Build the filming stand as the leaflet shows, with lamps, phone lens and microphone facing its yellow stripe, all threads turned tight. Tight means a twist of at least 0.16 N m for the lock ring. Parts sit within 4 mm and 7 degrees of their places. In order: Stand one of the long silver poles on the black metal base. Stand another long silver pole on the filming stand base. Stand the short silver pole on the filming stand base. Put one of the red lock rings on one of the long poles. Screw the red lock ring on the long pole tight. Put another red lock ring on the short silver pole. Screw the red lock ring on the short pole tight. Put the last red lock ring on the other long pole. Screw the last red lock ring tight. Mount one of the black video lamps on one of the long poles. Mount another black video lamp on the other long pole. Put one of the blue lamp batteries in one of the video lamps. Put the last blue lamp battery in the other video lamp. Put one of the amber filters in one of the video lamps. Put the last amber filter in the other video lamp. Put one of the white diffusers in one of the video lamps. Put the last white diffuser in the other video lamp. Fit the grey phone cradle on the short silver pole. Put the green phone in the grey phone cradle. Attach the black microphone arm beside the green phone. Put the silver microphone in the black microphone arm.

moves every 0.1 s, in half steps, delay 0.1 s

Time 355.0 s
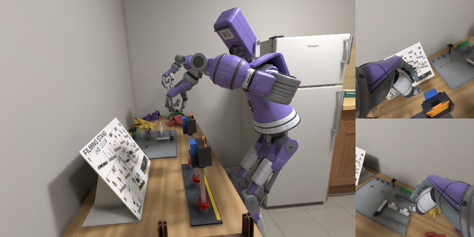C514 R482529605502597475400501495012t515534624i523561626m506560625r490541566e567506656 L497542459501597524600499499018t515470624i524437625m507436625r490459566e586520414

L467518617e413526539
L466518618501500498500e413526546
L466518618e411522556
L468518615
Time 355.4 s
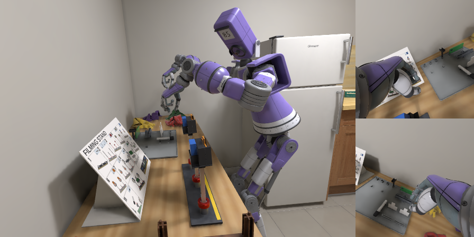C514 R482529605502597475400500496012t515534624i523561626m506560625r490541566e567506656 L490546484502597524600498500018t515470624i524437625m507436625r490459566e567526423

L468518618501498498500
L468518618
L467518617
L466518618500500500500e433506588
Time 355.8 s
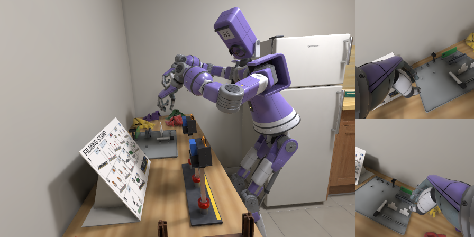C514 R482529605502597475400501496012t515534624i523561626m506560625r490541566e567506656 L483550509503597525600496501019t515470624i524437625m507436625r490459566e549530438

L467518620e439502594
L467518617500498500500e448500595
L468520615e454500599
L467518617503500499500e461498604
